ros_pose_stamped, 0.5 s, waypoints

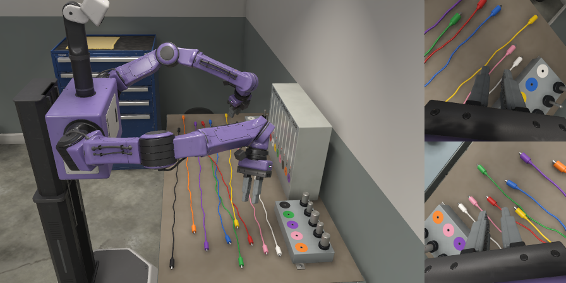R 581 -328 976, -16 -46 -87, -81 56 -15, 22. L 611 290 974, -15 46 -87, 82 55 15, 22. Base. Camera 382 -1207 1684, 8 87 -50, 100 -8 2
right_pose: {position: {x: 0.5814, y: -0.3280, z: 0.9763}, orientation: {x: 0.434, y: -0.865, z: 0.176, w: 0.181}}
right_gripper: {position: 0.0220}
left_pose: {position: {x: 0.6115, y: 0.2902, z: 0.9739}, orientation: {x: -0.439, y: -0.863, z: -0.178, w: 0.178}}
left_gripper: {position: 0.0215}
base: {forward: 0.0000, left: 0.0000, turn_left: 0.000}

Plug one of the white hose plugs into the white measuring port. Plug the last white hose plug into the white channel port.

right_pose: {position: {x: 0.6557, y: -0.3889, z: 0.9046}, orientation: {x: 0.653, y: -0.657, z: 0.270, w: 0.263}}
left_pose: {position: {x: 0.6542, y: 0.3369, z: 0.9043}, orientation: {x: -0.654, y: -0.655, z: -0.270, w: 0.265}}
